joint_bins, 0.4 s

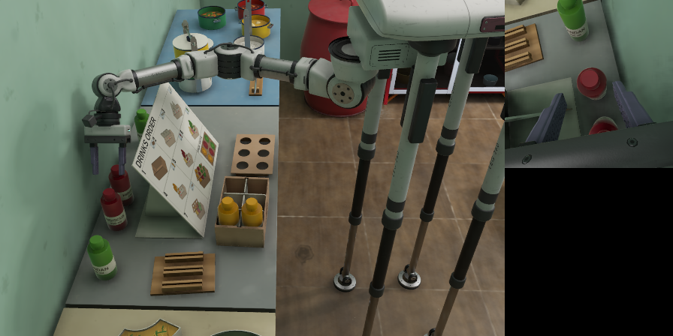R joints 34 88 -83 65 -66 75 -56, 901 101 178, 7 57 -82, 99 -12 0, 60. Torso joints 635. Base. Camera 563 1164 1065, -3 -76 -65, -100 7 -3

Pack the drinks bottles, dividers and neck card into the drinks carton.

123 122 124 126 124 121 127 139 128 128 128 128
